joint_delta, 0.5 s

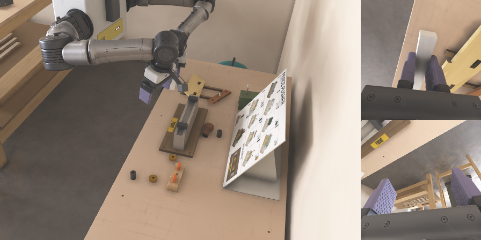R joints 121 55 -111 82 -67 107 -144, 520 -412 289, -20 4 -98, -18 -98 0, 94. L joints 91 27 -103 122 84 -79 26, 387 55 56, 0 0 -100, 94 33 1, 20. Torso joints 318. Base. Camera 965 -1312 989, -28 72 -63, 91 41 6

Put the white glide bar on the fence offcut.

R502502499496497504494500 L498493501496499502504480 B502489484
